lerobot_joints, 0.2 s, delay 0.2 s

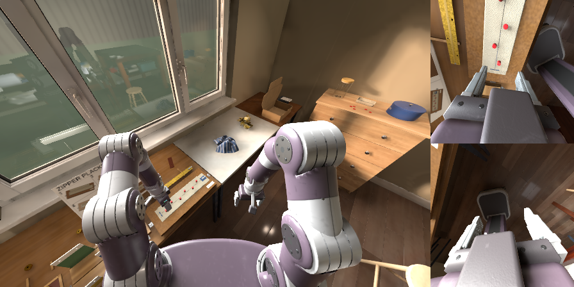R joints -8 12 21 131 0 16 8, 314 -154 239, 0 0 -100, 0 -100 0, 94. L joints 14 34 30 110 -2 6 -56, 363 267 124, 0 0 -100, -70 -71 0, 64. Torso joints 769. Base. Camera 24 0 899, 72 -1 -69, -1 -100 0
{"right_j1.pos": -7.7, "right_j2.pos": 11.7, "right_j3.pos": 20.9, "right_j4.pos": 131.3, "right_j5.pos": -0.1, "right_j6.pos": 16.1, "right_j7.pos": 7.8, "right_grip.pos": 100, "left_j1.pos": 14.2, "left_j2.pos": 34.0, "left_j3.pos": 29.8, "left_j4.pos": 109.8, "left_j5.pos": -2.4, "left_j6.pos": 6.3, "left_j7.pos": -56.5, "left_grip.pos": 68, "t1.pos": 769.2, "forward.pos": 0.0, "left.pos": 0.0, "turn_left.pos": 0.0}

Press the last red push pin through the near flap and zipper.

{"right_j1.pos": -7.8, "right_j2.pos": 11.7, "right_j3.pos": 20.9, "right_j4.pos": 131.3, "right_j5.pos": -0.1, "right_j6.pos": 16.1, "right_j7.pos": 7.8, "right_grip.pos": 100, "left_j1.pos": 4.9, "left_j2.pos": 27.1, "left_j3.pos": 27.7, "left_j4.pos": 113.8, "left_j5.pos": -1.0, "left_j6.pos": 11.8, "left_j7.pos": -48.6, "left_grip.pos": 100, "t1.pos": 769.1, "forward.pos": -0.1, "left.pos": 0.1, "turn_left.pos": 0.0}
